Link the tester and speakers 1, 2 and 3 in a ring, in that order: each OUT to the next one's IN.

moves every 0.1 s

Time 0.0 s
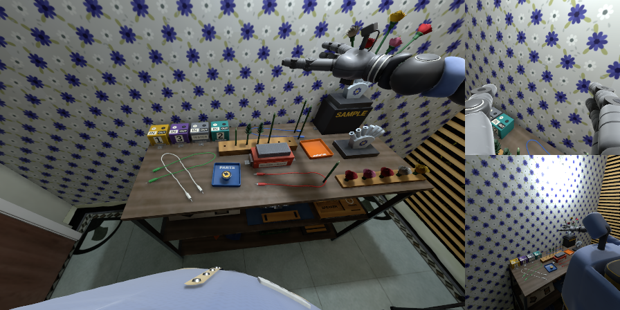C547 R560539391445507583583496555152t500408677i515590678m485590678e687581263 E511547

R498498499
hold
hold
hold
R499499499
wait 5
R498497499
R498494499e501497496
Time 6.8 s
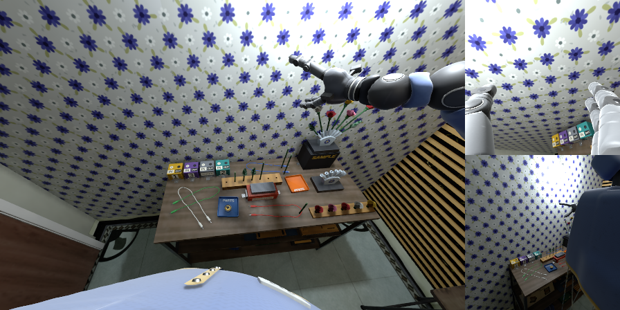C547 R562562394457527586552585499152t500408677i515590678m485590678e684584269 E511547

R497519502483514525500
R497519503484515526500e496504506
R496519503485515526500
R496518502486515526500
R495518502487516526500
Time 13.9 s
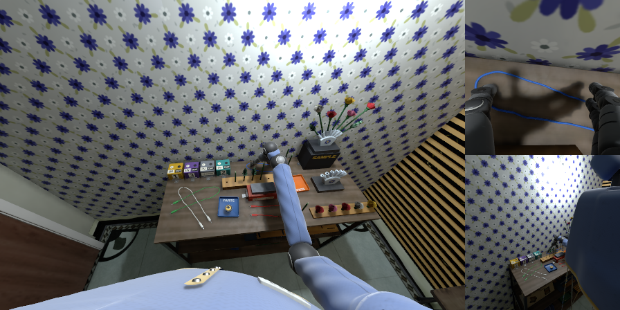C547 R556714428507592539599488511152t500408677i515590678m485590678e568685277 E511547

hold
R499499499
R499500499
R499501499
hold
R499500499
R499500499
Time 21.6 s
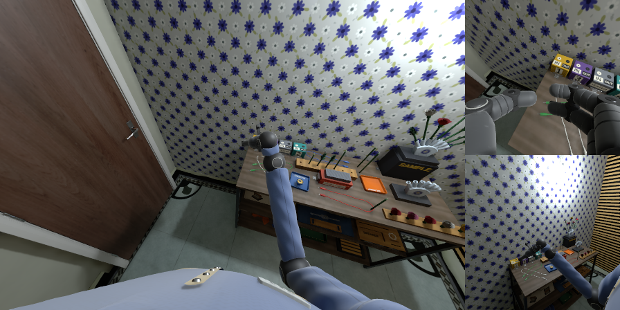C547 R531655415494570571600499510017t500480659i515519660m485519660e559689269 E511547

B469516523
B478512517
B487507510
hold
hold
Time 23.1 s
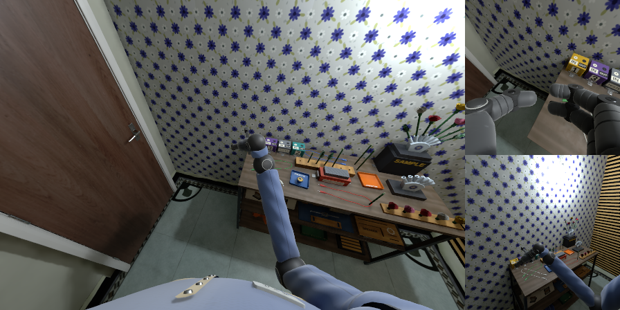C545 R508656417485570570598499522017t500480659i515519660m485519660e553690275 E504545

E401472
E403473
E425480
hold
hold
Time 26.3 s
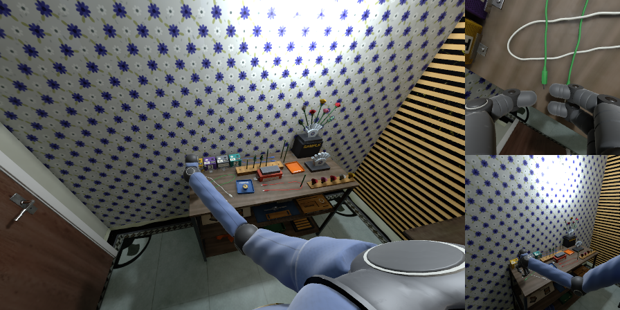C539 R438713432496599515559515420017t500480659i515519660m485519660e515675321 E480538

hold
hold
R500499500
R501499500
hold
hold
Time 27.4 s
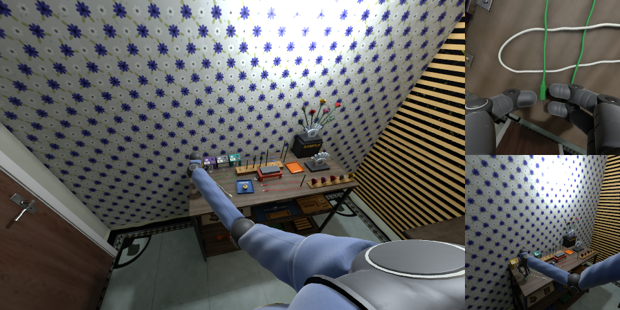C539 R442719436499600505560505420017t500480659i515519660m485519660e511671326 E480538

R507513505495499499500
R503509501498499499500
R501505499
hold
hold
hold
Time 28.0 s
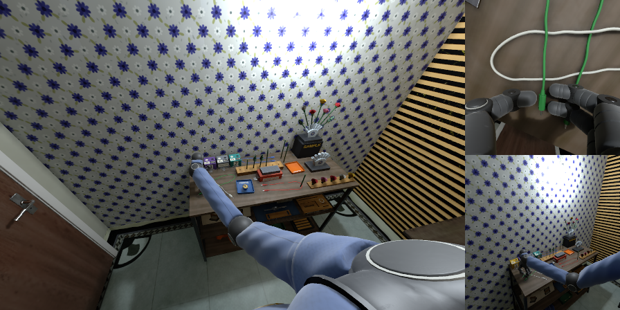C539 R444724438500600500561500421017t500480659i515519660m485519660e509669327 E480538

R500500499500501500500
R499501498
R499502498
R500503499
R500502499
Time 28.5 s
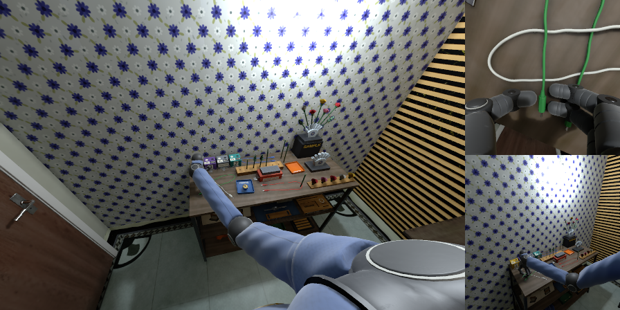C539 R444726438500600500560500420017t500480659i515519660m485519660e508669327 E480538

R499502499
R498502498
R500498498
R500498498
hold
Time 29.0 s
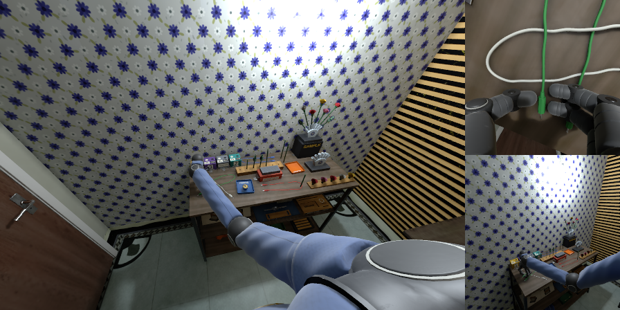C539 R444727438500600500560500420017t500480658i515519660m485519660e508670327 E480538

hold
Rt500499500
hold
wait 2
R499499499
R499500499
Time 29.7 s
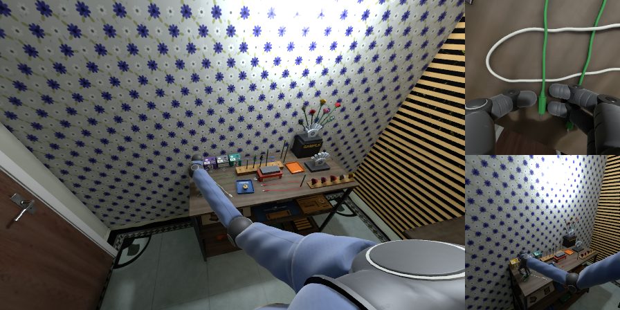C539 R444727438500600500561500420017t500479658i515519660m485519660e508669327 E480538

hold
R500500499t500502501i500498501m500498501
Rt500505501i500496501m500496501
hold
Rt500504500i500495500m500495500
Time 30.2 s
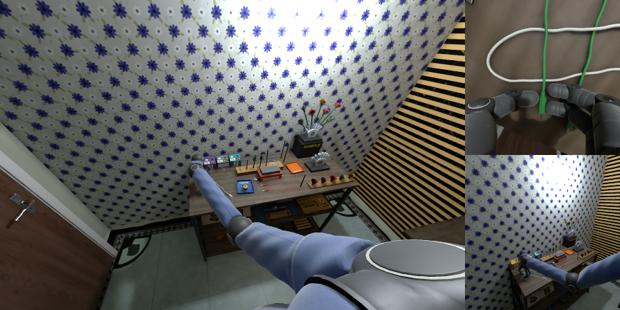C539 R444727438500600500561500420011t500483659i515516660m485516660e508669327 E480538

Rt500503500i500495500m500495500
Rt500499500i500495500m500498500
Rt500498500i500495500m500501500
Ri500495500
Ri500495500
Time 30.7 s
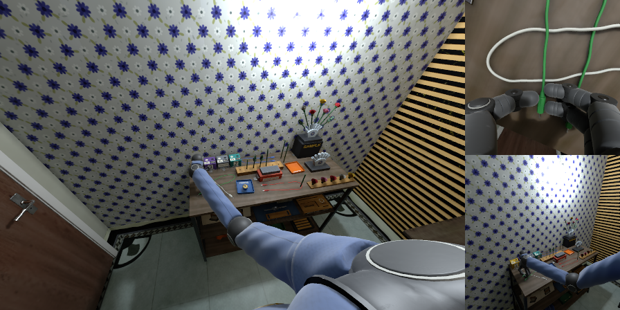C539 R444727438500600500560500420007t500483658i515511660m485514660e508669327 E480538

Ri500495500
R499500499i500495500
Rt500501500i500499500
Rt500504499i500498499m500497499
R500500498t500506497i500496497m500495498
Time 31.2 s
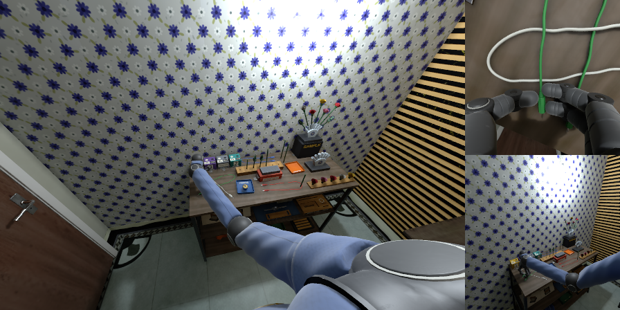C539 R444727438500600500560500420007t500483659i515508660m485515660e508669327 E480538

Rt500508496i500494497m500493497
Rt500508496
hold
hold
R500495499503500500500t500509495i500493496m500493496
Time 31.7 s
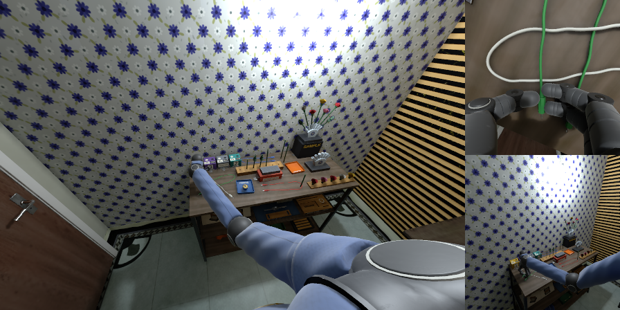C539 R444727438500600500561500420004t500484658i515508660m485514660e508669327 E480538

R500491500507499500500t500516490i500487492m500487493
R501487503511497501500t500522485i500482488m500482489
R502482507515494501500i500481488m500482490
R502479513520490500500t500520487i500482489m500483491
R504478520524488499500
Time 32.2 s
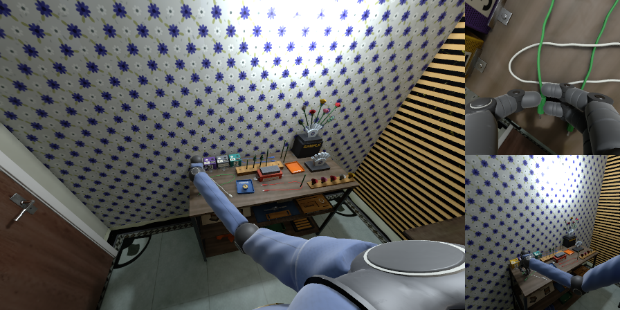C539 R445721441498598519566516426001t500487657i515507660m485512659e517676322 E480538

R505480526526486497500t500521486i500481488m500482490
R506480530528484495500
R506480533528483493500t500522485e538505503
R507480536527484490500e540499512
R509481540527484488500e539493519
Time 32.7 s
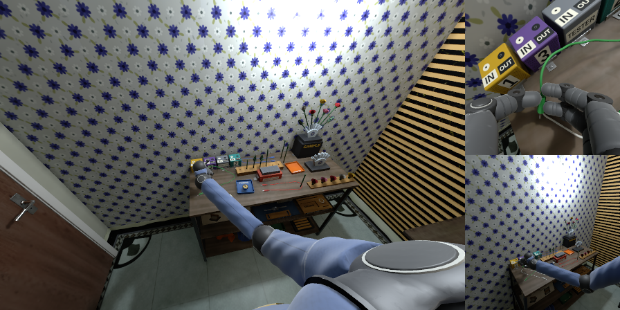C539 R448710459495578562585536462000t500487658i515507660m485512660e537679323 E480538

R511482543527485487500e538489523
R513481543526485486500e536485525
R514483541526486486500e534484524
R514485538527487487500e530484522
R514488533528488488500e524485519
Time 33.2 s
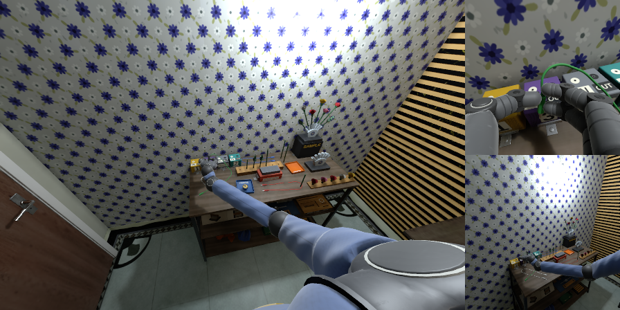C539 R455699484489538592598517504001t500487658i515507661m485512660e555671336 E480538

R512489528525490490500
R510492524521493492500
R505493521515495495500
R502496516509497497500
R500497508505499499500t500521486
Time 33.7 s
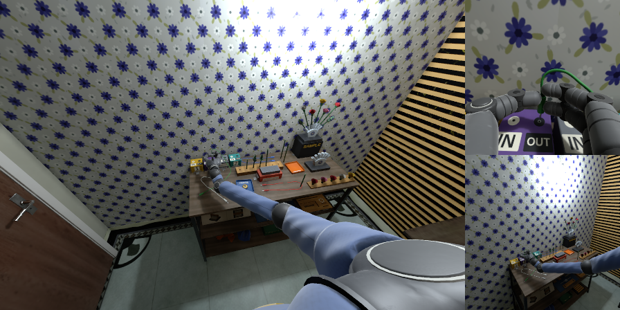C539 R458695497481508598598500519001t500487658i515507661m485512660e557666342 E480538

R500498502t500518489i500483490m500485492
Rt500516490i500485491m500486493
hold
Ri500484490
hold
R498500498500500499500
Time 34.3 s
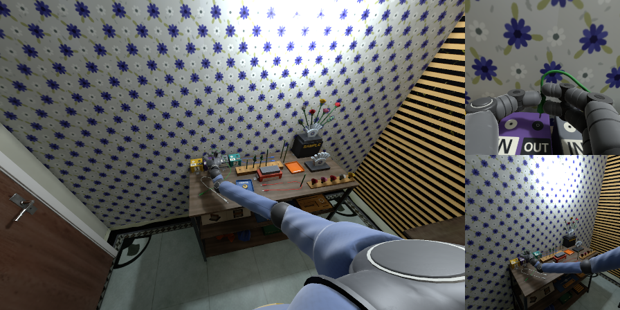C539 R459695498481507598598500519001t500487658i515508661m485512660e556666342 E480538

R497502498500500498500
R497504498501500498500
R498504499501500498500
R498503498
R499501498500500499500
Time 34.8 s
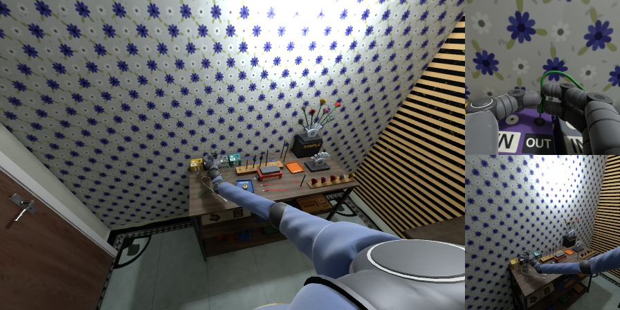C539 R458697498481506598598497519001t500487659i515508661m485512660e554666342 E480538

R500501498e498497503
R500501499
R500502500
R499501500
R499499500
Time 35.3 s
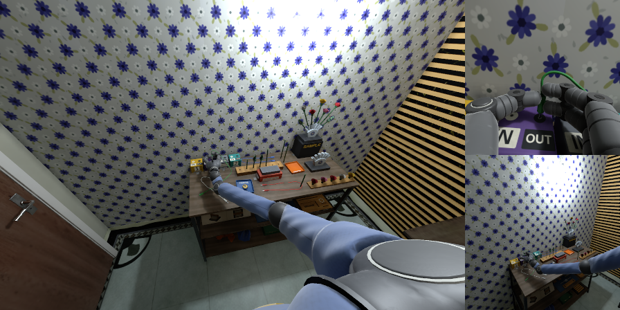C539 R458699498481507598598496519001t500487659i515508661m485512660e554666342 E480538

R499499500
R499500500
R499500499
R500501498t500518488i500483489m500485491
R500502497t500520486i500481488m500483490
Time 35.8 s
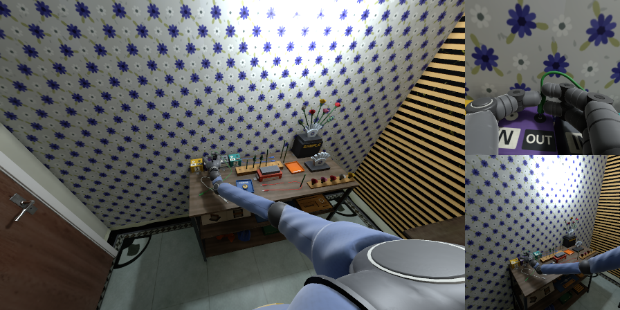C539 R457700498481507598598496519001t500487658i515507661m485512660e553666343 E480538

R500502497t500522484i500479486m500481488
R500503496
R500504495
R500506494t500523484
R500507494
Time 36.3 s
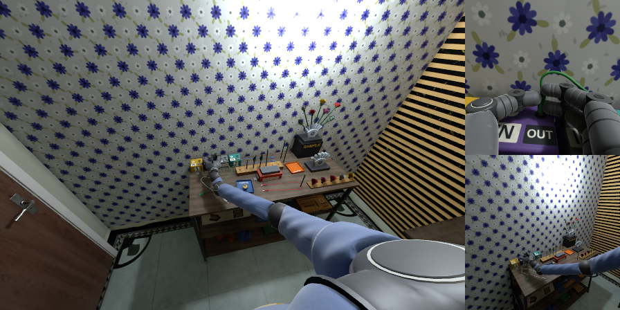C539 R457701498481506598598496520000t500487659i515507661m485512661e553666342 E480538

R500507495
R500509496
R500510496
R500511496
R500511497
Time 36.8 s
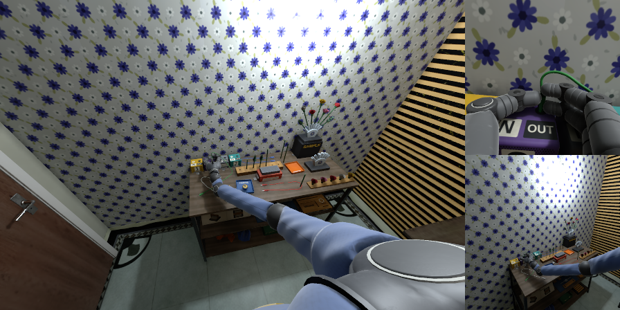C539 R458703498481506598598497519000t500487659i515507661m485512661e552667342 E480538

R500511497
R500513497
R500515497
R500516497
R499500499499500499500
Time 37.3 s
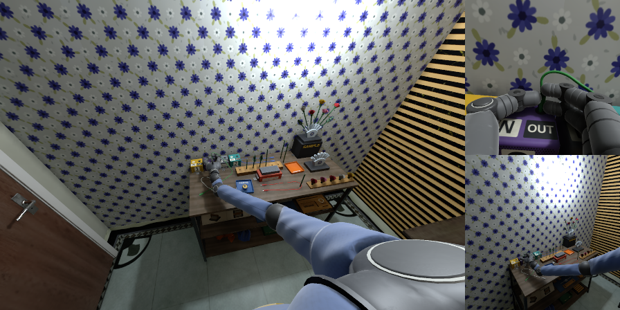C539 R457703499481505598598497519000t500487659i515507661m485512661e550667343 E480538

R500499498
R500500498
hold
hold
R499500498
R499500497t500522484i500481488m500481488
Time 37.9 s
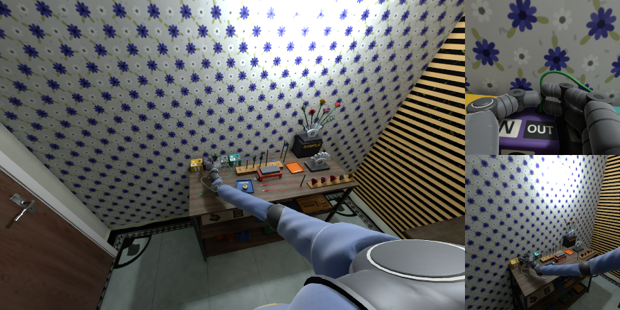C539 R458703497481506598598497519000t500487659i515507661m485512661e552667341 E480538

R499499497t500513490i500491493m500489493
R499498497t500500497i500505497m500501497
Rt500493500i500512499m500507499
R500497496t500492500i500512499m500507499
R500496493i500509501m500507501
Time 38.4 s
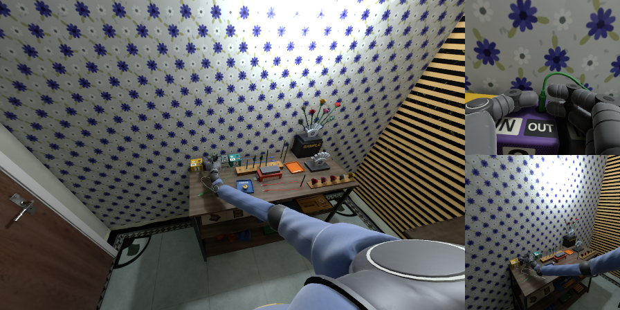C539 R458702496481506598598497519015t500480659i515518659m485518660e553668340 E480538

R502495488t500498500i500503501m500503501
R504495480499500499500m500500501e515503494
R508494472497501497500m500499500e524505492
R513492463494502495500e532506489
R519491457490503491500e538505488
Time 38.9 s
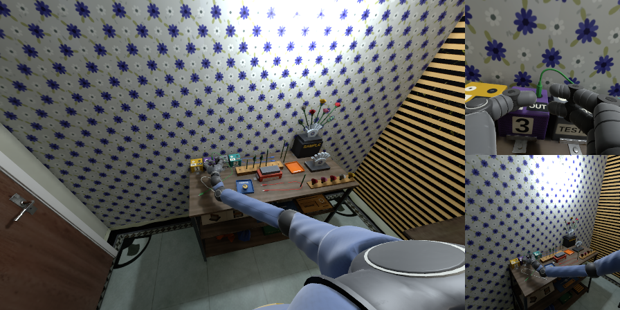C539 R462700484483512598598493518018t500479659i515519660m485519660e565670336 E480538

R525491454485503487500e542500490
R527493453481502484500e541496493
R528495453478501482500e536494496
R526501453475499481500e529497494
R524505453475497482500e519505485
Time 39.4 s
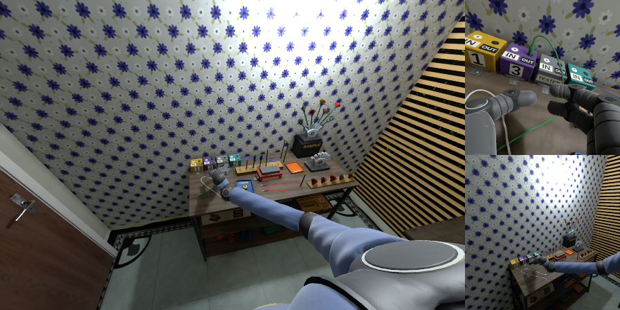C539 R477700456495554584592470525017t500479659i515519660m485519660e586669331 E480538

R523508452475496484500e504519470
R522509451475493485500
R522507453476492488500
R522506457478492490500
R521505461480491492500
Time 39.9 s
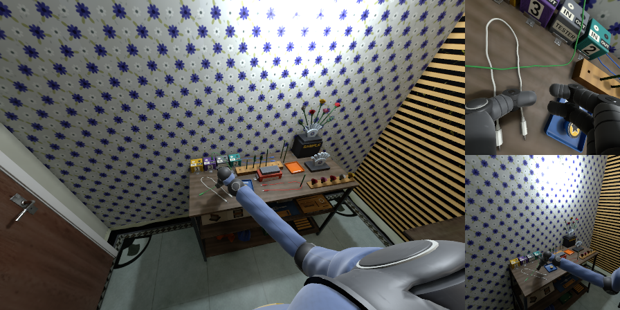C539 R490705431500584554579466552017t500479659i515519660m485519660e577686307 E480538

R520506465480491494500e441526457
R519508466478492495500e443516471
R516509469477493495500e448507485
R512510476478494496500e456500498
R507511484480496498500
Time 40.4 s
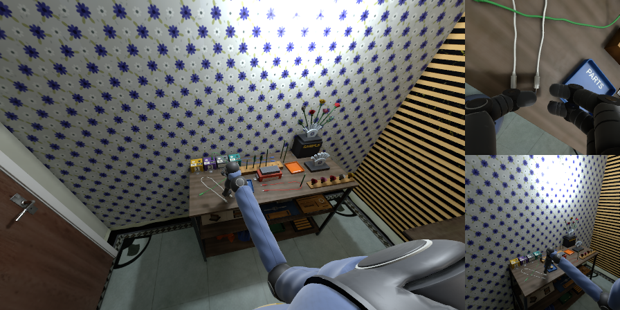C539 R499711415500598518568487572017t500479659i515519660m485519660e548695290 E480538

R503509491485498499500
R500506495490499499500
R500503497495500499500
hold
hold
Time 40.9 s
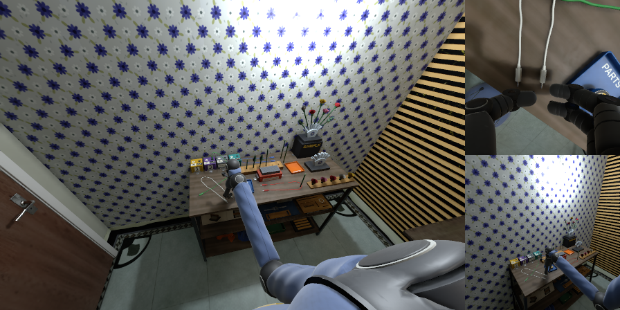C539 R500714413500600506567496574017t500479659i515519660m485519660e540693293 E480538

hold
hold
R495504503498499501500
R491511507496498502500
R488516510495497502500
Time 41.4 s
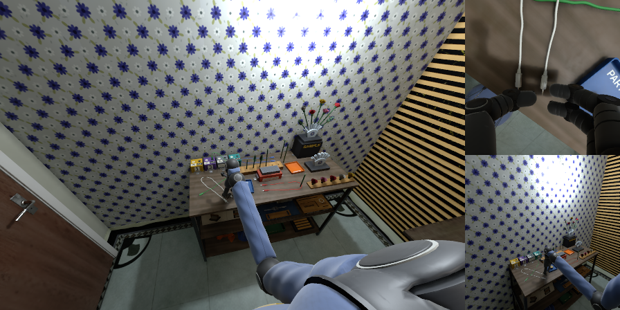C539 R497717415498600501566500575017t500479659i515519660m485519660e536692295 E480538

R488517511494497502500
R490515509495497502500
R493513505497498501500
R496509502
R499507499
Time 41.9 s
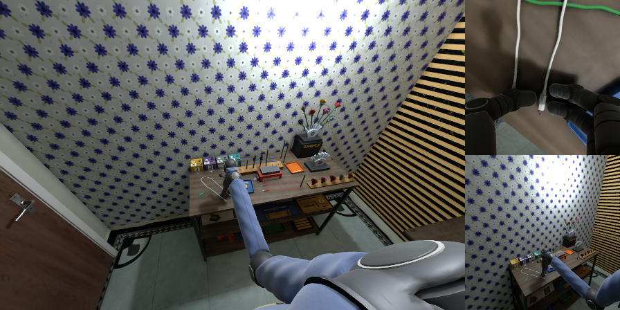C539 R494725419496600494563507578017t500479659i515519660m485519660e530690299 E480538

hold
hold
R499499499
hold
hold
hold
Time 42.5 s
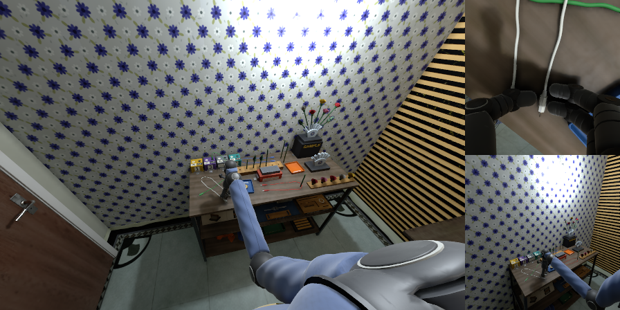C539 R494726419496600495563507577017t500479659i515519660m485519660e530690299 E480538

R499499499
R499500499
R499500499t500504500i500496500m500496500
R500500499t500505500i500495500m500495500
Ri500495500m500495500
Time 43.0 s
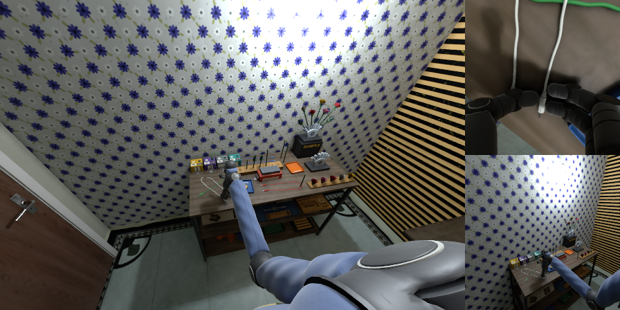C539 R494727419496600495563507577010t500483658i515516660m485515660e530690299 E480538

R500499498500500500500t500503500i500495500m500495500
R499499498t500503500i500495500m500495500
Rt500503500i500495500m500495500
Rt500498500i500495500m500501500
R500500499i500494499
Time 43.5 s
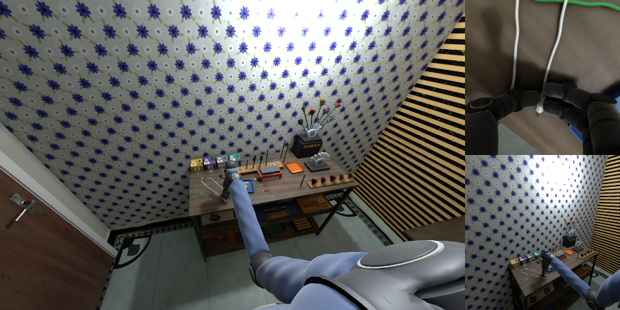C539 R494727419496600494563507577004t500485659i515511661m485512661e530690299 E480538

Ri500494499m500501499
Ri500494500
Rt500503499i500499499m500499499
Rt500505498i500498498m500497499
R499500498
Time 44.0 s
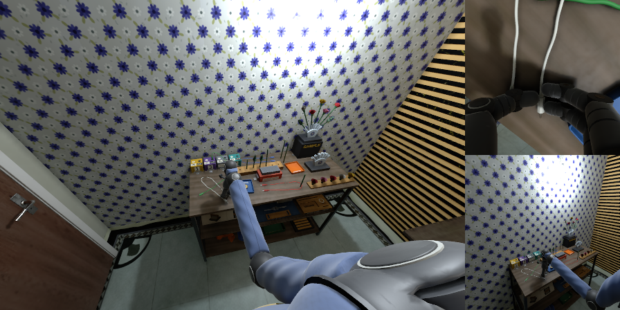C539 R494727419496600495563507577004t500484659i515507660m485513660e530690299 E480538

hold
R499500499
hold
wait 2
R499496499503500500500
R498491501507501500500
